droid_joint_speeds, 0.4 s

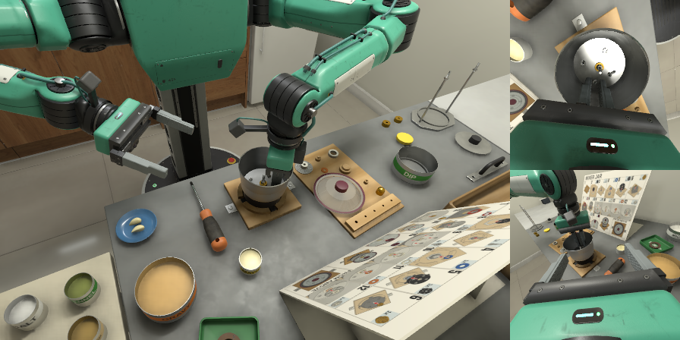R joints 128 72 -136 139 2 -13 -89, 507 -168 183, 63 73 -26, 76 -65 0, 110. L joints 98 20 -97 94 97 -85 125, 580 23 75, 0 0 -100, -79 62 0, 15. Torso joints 541. Base. Camera 906 -230 550, -58 35 -74, 46 89 6

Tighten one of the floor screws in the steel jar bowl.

[0.01, 0.00, 0.00, 0.00, 0.00, 0.00, 0.00, 0.00, -0.04, 0.02, -0.03, 0.01, -0.05, 0.05, 0.30, 0.87, -0.001, 0.000, 0.000, 0.000]
